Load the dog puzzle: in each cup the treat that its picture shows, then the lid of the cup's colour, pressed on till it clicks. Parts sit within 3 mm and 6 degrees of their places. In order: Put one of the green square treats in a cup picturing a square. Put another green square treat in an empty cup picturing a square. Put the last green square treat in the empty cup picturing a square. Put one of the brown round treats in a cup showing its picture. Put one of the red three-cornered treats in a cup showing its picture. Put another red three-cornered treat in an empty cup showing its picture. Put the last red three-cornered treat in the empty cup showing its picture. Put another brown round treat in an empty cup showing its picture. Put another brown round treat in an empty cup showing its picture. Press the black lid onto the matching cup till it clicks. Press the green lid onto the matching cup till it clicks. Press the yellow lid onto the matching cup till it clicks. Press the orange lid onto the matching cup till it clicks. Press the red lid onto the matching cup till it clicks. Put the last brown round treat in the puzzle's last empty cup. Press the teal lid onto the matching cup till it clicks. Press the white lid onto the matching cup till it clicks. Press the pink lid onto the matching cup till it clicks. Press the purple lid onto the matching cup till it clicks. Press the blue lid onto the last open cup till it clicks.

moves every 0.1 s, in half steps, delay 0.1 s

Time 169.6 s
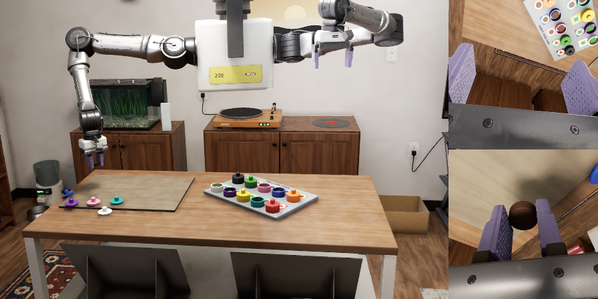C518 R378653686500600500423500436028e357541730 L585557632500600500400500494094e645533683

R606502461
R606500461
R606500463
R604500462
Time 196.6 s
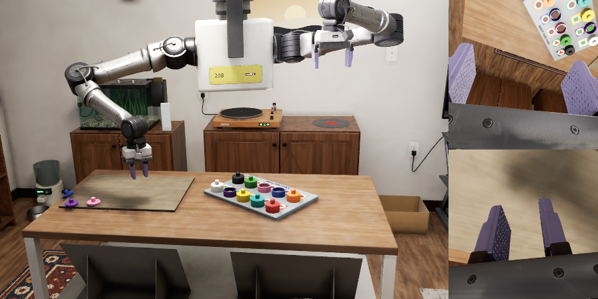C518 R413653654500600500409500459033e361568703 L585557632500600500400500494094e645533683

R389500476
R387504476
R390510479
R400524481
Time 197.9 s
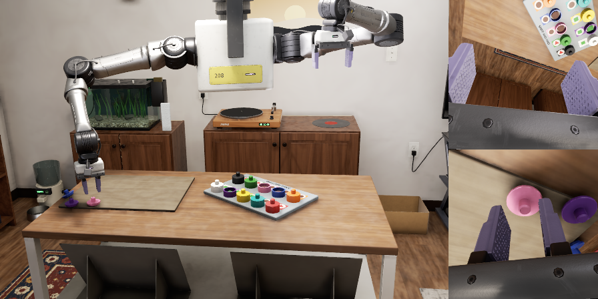C518 R377663647500600500409500459033e359565707 L585557632500600500400500494094e645533683

R496510509
R494524519
R493540523
R496546516
R497540507
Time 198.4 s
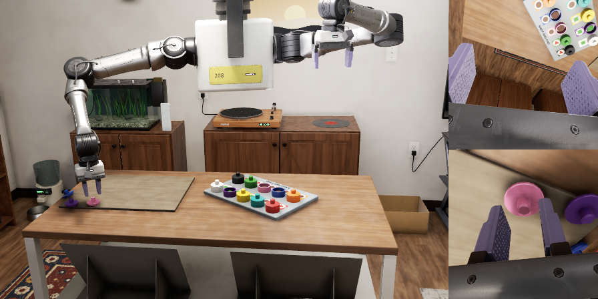C518 R376669650500600500409500459033e360567707 L585557632500600500400500494094e645533683

R499528502499500502500
R500516500
R500506500
hold
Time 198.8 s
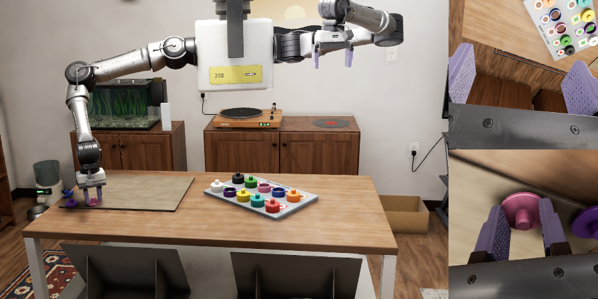C518 R375674651500600500409500459033e361570706 L585557632500600500400500494094e645533683

hold
R500500500500500500475
hold
hold
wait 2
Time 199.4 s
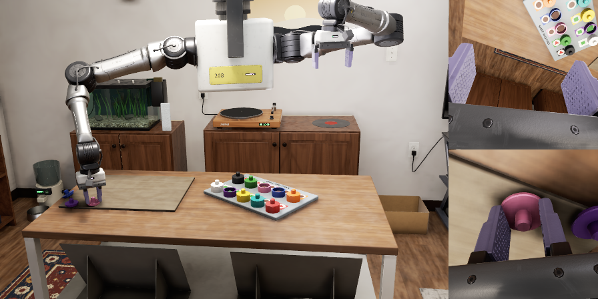C518 R375674651499600500409499459025e361570706 L585557632500600500400500494094e645533683

hold
hold
hold
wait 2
R502480501
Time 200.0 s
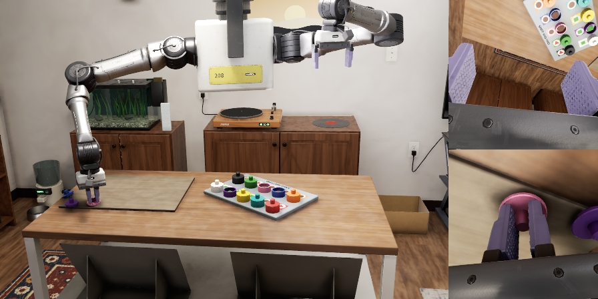C518 R375674651499600500409499459015e361570706 L585557632500600500400500494094e645533683

R506456500
R519430501500498500500
R540420503501496498500
R567426506501494498500
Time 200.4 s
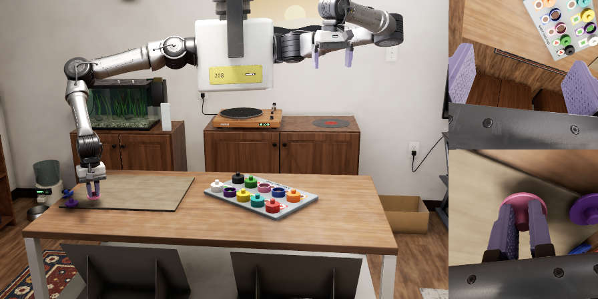C518 R378664651499600500409499458015e359562710 L585557632500600500400500494094e645533683

R589444508502494501500
R608468511502494501500
R614486512
R616496512501496498500e512534464
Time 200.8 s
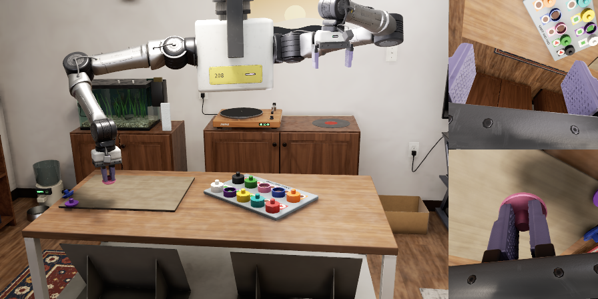C518 R397653653499600500411499454015e359563708 L585557632500600500400500494094e645533683

R616500512501494498500e520540452
R617500511500494500500
R616502512500496500500
R616502512500496500500
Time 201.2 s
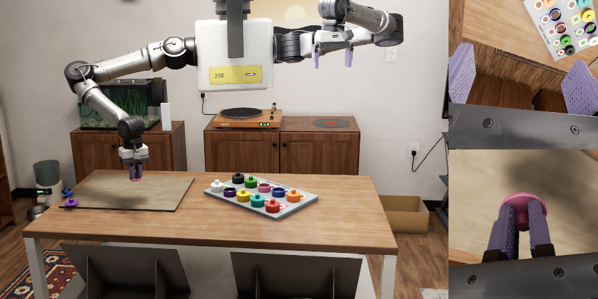C518 R424653655499600500413500451015e364573698 L585557632500600500400500494094e645533683

R614500512501494498500
R617500511501494498500
R614500512500494500500e561564434
R616500512500494500500e571564432
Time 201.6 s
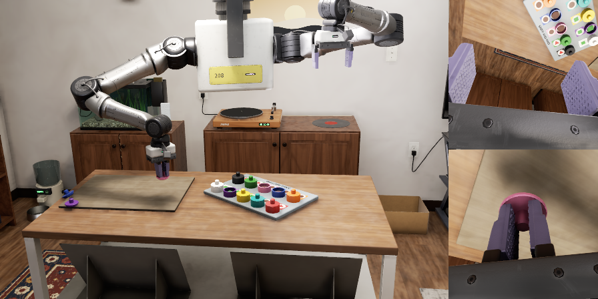C518 R445653657500600501415500448015e374587685 L585557632500600500400500494094e645533683

R614500512e578562435
R616500512500496500500e586562436
R616500512500494500500
R617500511500494500500
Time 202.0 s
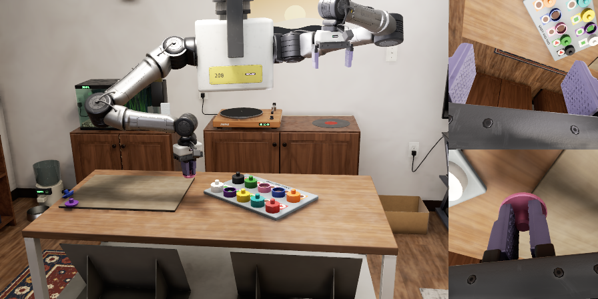C518 R470653660499600500416500445015e392600671 L585557632500600500400500494094e645533683

R616500512501494498500
R616500512
R614500512498496499500
R614500512498494499500
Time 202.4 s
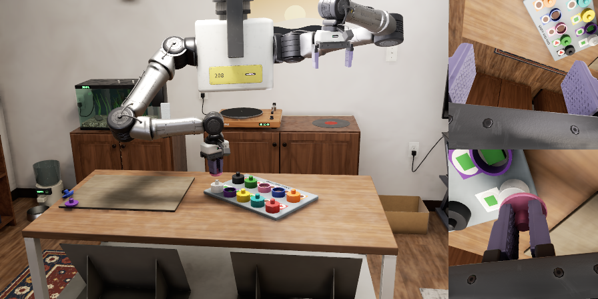C518 R494653662500600501418500442015e415610663 L585557632500600500400500494094e645533683

R614500512500494500500
R615504510500494500500
R614512512
R599530510501496498500
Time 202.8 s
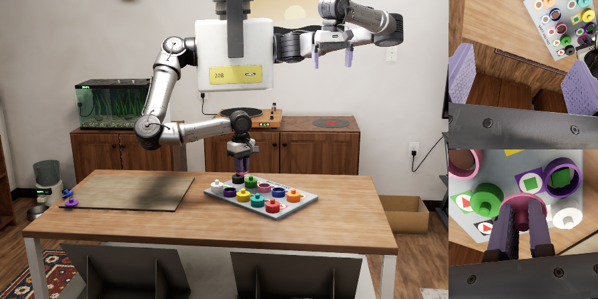C518 R521654665500600500421500439015e440615659 L585557632500600500400500494094e645533683

R581544509501496498500
R548546504500496500500
R522540505
R504524502
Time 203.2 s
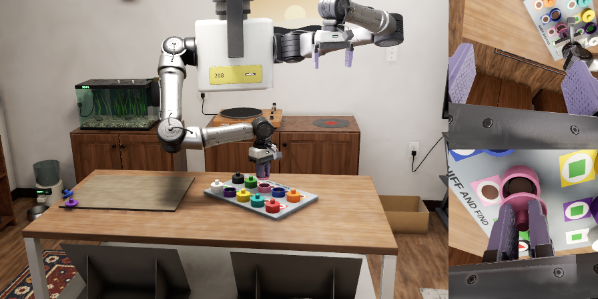C518 R533663666499600500423500437015e451618661 L585557632500600500400500494094e645533683

R500510500
hold
hold
R498502499
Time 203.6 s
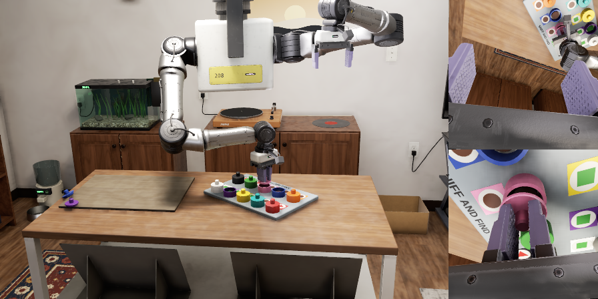C518 R533664666500600500423500437015e451618661 L585557632500600500400500494094e645533683

R499510497
R497520497
R498524499
R498520499
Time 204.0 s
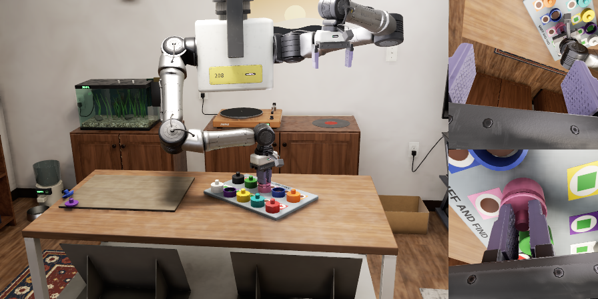C518 R532668665500600500423500437015e451619662 L585557632500600500400500494094e645533683

R500516500
R500518500
R498522499500500500500
R498524499
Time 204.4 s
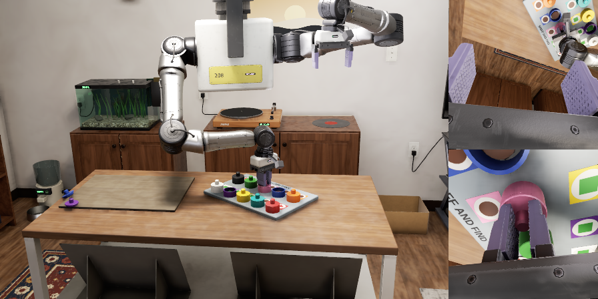C518 R532668665500600500423500436015e451619662 L585557632500600500400500494094e645533683

R498524499
R498524499500500500500
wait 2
R498514499
R498504499500500500514
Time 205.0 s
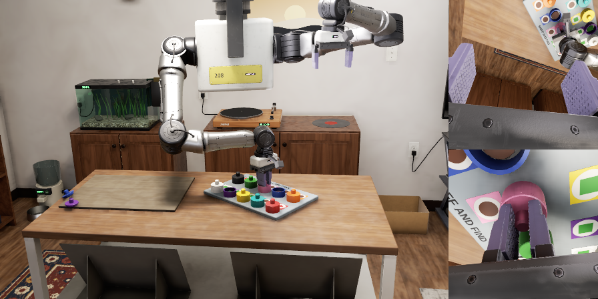C518 R532668665500600500423500436015e451619662 L585557632500600500400500494094e645533683

R498502499
hold
hold
hold
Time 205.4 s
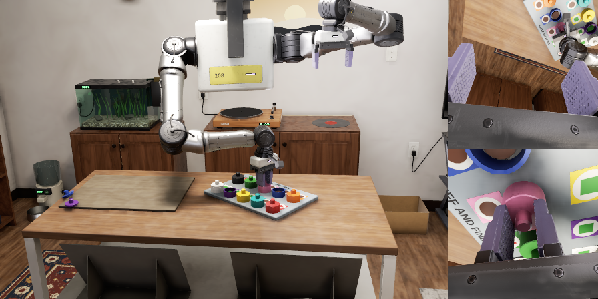C518 R533668666500600500423500436028e451619662 L585557632500600500400500494094e645533683

hold
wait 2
R494482498
R488460497500500500506
R467440495
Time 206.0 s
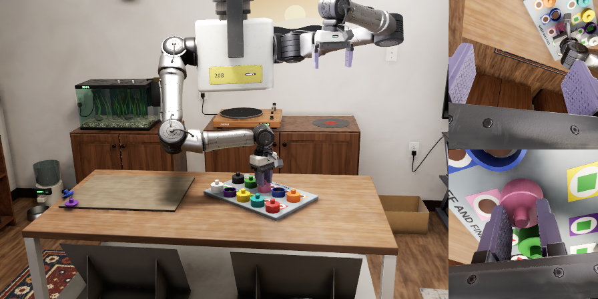C518 R531665665500600500423500436029e450618661 L585557632500600500400500494094e645533683

R440436493
R411450490
R394470489
R386486488
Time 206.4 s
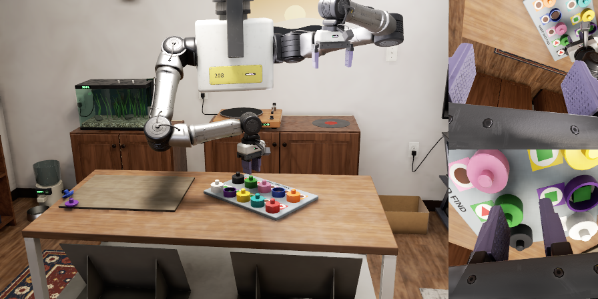C518 R512654663501600500423500436034e433613659 L585557632500600500400500494094e645533683

R385496486
R384500488
R383502489
R384502488
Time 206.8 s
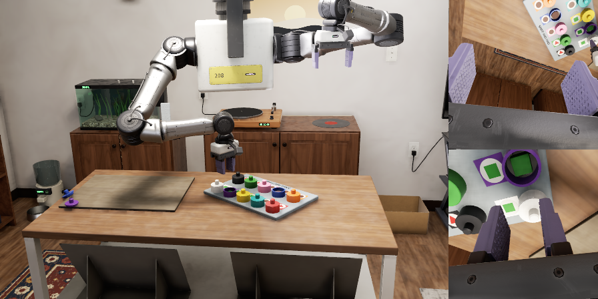C518 R491653661501600500423500436034e409607664 L585557632500600500400500494094e645533683

R387500486
R385500486
R384500488
R384500488
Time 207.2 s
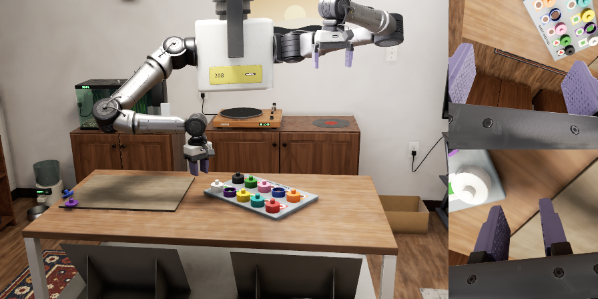C518 R467653658501600500423500436034e387597674 L585557632500600500400500494094e645533683

R384500488
R384500488e426430561
R384502488
R385500486
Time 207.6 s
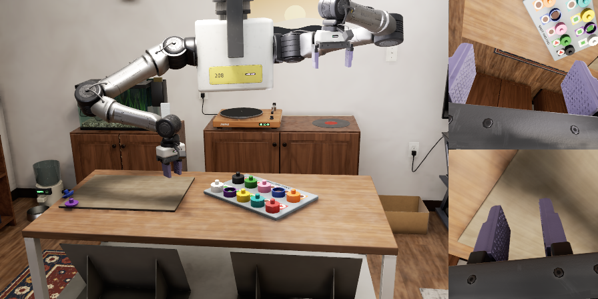C518 R440654656500600500423500436034e371583687 L585557632500600500400500494094e645533683

R384500488
R384500488
R386500488
R386500488
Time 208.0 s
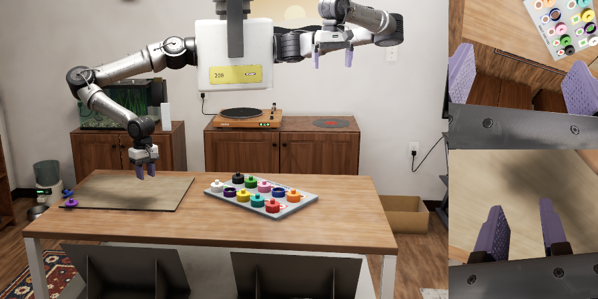C518 R419653654501600500423501436034e362570700 L585557632500600500400500494094e645533683

R385500486
R385500486
R384500488
R384500488
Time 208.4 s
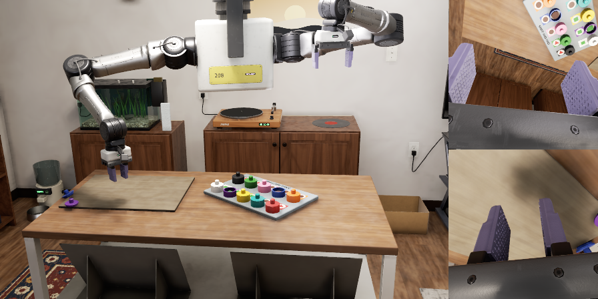C518 R391653651501600500423501436034e359562709 L585557632500600500400500494094e645533683

R384500488499500502500
R387504486
R389510487
R399524489
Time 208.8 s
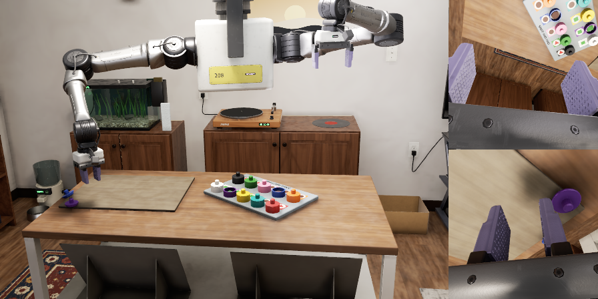C518 R370654648500600500423500436034e358558712 L585557632500600500400500494094e645533683

R415536491
R446542495
R476538497
R492524499
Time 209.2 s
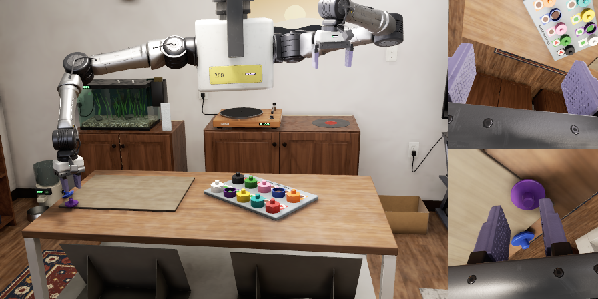C518 R358662647500600500423500436034e359562709 L585557632500600500400500494094e645533683

hold
hold
hold
R496512505
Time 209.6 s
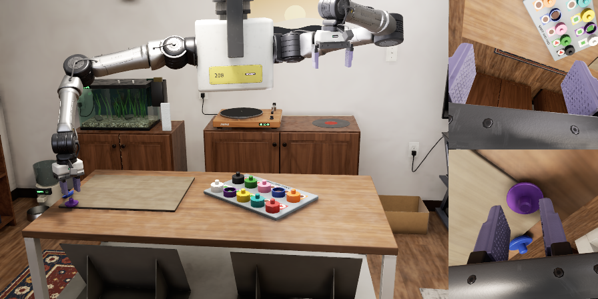C518 R357663647500600500423500436034e359563709 L585557632500600500400500494094e645533683

R491526511
R490540513
R494546510
R498540506
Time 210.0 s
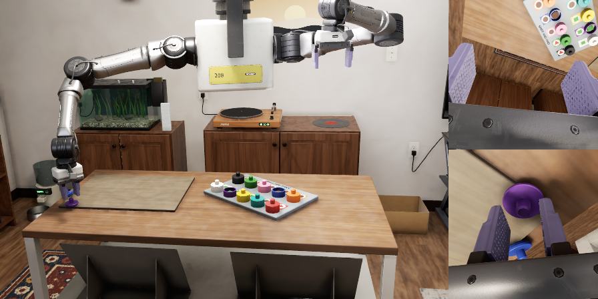C518 R356672649500600500423500436034e360567707 L585557632500600500400500494094e645533683

R499528502e505512487
R500514500e503504493
Re501500498
hold
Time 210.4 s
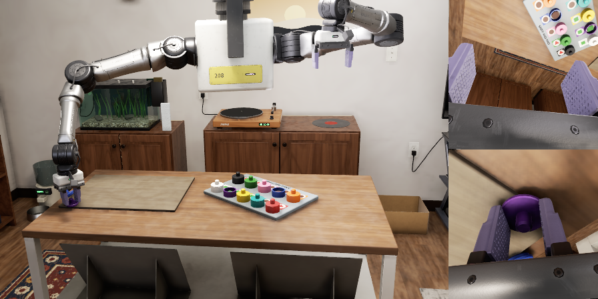C518 R356674649500600500423500436034e361569706 L585557632500600500400500494094e645533683

hold
R500500500500500500474
hold
hold
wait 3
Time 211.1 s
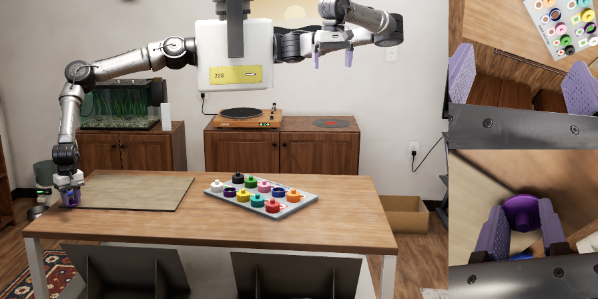C518 R356674649500600500423500436024e361569706 L585557632500600500400500494094e645533683

hold
hold
hold
hold
R500480500
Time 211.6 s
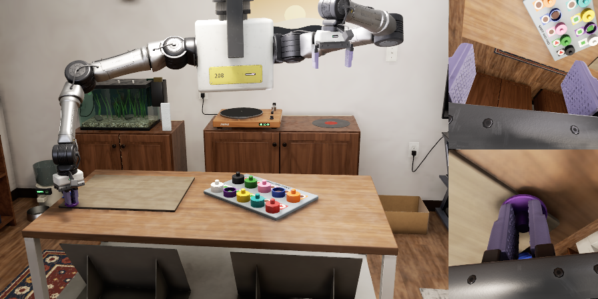C518 R356674649500600500423500436015e361569706 L585557632500600500400500494094e645533683

R504456500
R517430500
R538420502
R568426504
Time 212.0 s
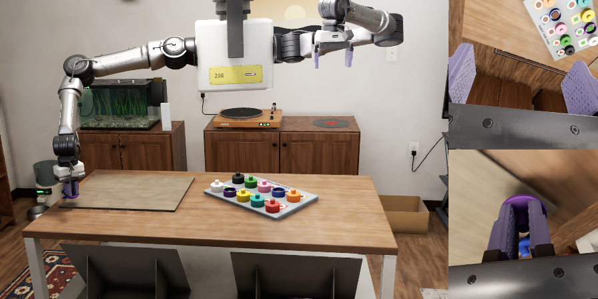C518 R359662650499600500423499436015e358561711 L585557632500600500400500494094e645533683

R591444505
R608468505
R613486505
R616496506
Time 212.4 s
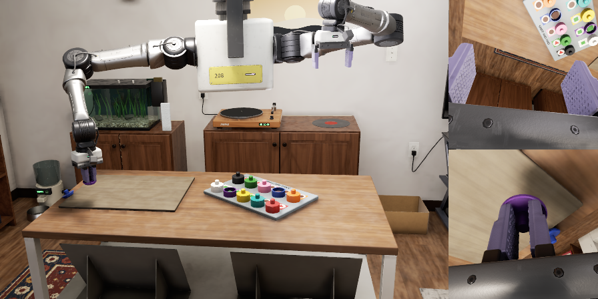C518 R380653650499600500423499436015e358558712 L585557632500600500400500494094e645533683

R615500508
R615500508
R616500506
R616500506e517538453
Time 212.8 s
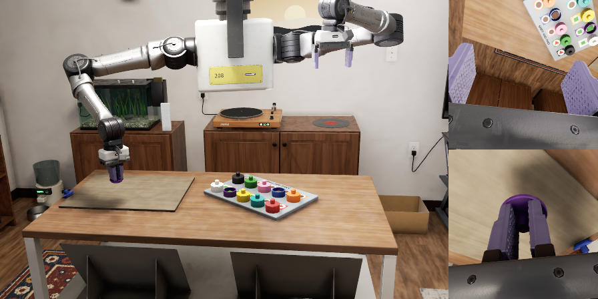C518 R407653652500600500423500436015e360565706 L585557632500600500400500494094e645533683

R616500506
R614500505
R614502505
R614500505
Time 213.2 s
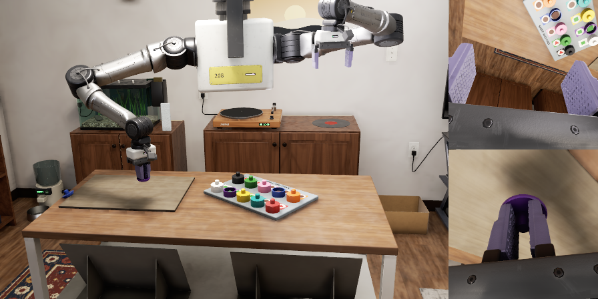C518 R428653653500600500423500436015e366575694 L585557632500600500400500494094e645533683

R614500505
R616500506
R616500506e566560432
R616500506e573556432
